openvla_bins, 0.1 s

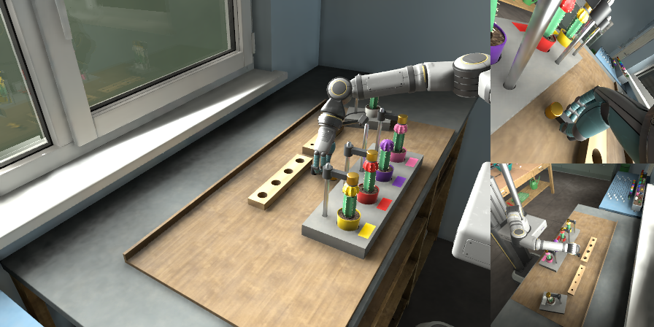R 212 18 1087, 5 85 52, -57 45 -69, 8, tips 13 26 104, 20 47 105, 5 47 105. Base. Camera 615, -5 -86 -52

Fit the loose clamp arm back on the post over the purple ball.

128 128 128 128 128 128 0 128 130 127 128 127 127 128 127 127 128 128 128
